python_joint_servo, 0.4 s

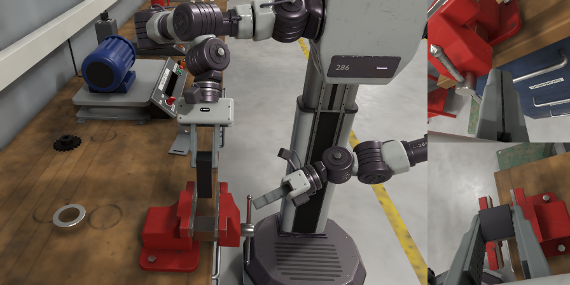R joints 57 82 -40 128 -75 -20 129, 501 -412 1079, 67 1 -75, 0 -100 -1, 30. L joints 67 -1 -115 91 9 -25 -160, 434 -304 914, 27 -89 -38, -65 12 -75, 0. Torso joints 763. Camera 1027 -371 1499, -83 -3 -56, -4 100 0
right.servo_j([0.997, 1.439, -0.691, 2.233, -1.304, -0.357, 2.249])
right.gripper.move(0.030)
left.servo_j([1.174, -0.016, -1.999, 1.582, 0.161, -0.432, -2.799])
left.gripper.move(0.000)
torso.move(0.763)

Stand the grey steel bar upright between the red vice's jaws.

right.servo_j([0.909, 1.436, -0.728, 2.216, -1.183, -0.446, 2.195])
right.gripper.move(0.020)
left.servo_j([1.174, -0.016, -2.000, 1.583, 0.161, -0.433, -2.800])
